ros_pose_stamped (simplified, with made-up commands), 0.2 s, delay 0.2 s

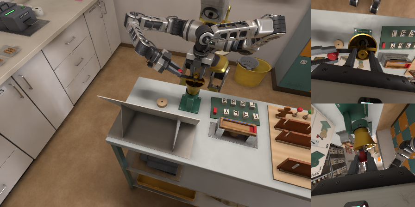R 444 -15 1098, -19 85 -49, -98 -21 0, 23. L 421 65 1096, 0 0 -100, -6 100 0, 37. Base. Camera 1098 236 1713, -54 -32 -78, -49 87 -2
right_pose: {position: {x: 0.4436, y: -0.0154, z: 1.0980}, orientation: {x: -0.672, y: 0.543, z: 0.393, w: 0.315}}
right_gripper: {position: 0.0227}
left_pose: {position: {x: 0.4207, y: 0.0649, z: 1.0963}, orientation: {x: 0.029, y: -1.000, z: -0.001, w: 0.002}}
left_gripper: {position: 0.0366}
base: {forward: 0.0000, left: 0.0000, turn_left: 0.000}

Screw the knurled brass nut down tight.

right_pose: {position: {x: 0.4438, y: -0.0149, z: 1.0979}, orientation: {x: -0.672, y: 0.542, z: 0.393, w: 0.315}}
right_gripper: {position: 0.0000}
left_pose: {position: {x: 0.4210, y: 0.0648, z: 1.0964}, orientation: {x: 0.485, y: -0.874, z: -0.003, w: 0.001}}
base: {forward: -0.0002, left: 0.0000, turn_left: 0.000}
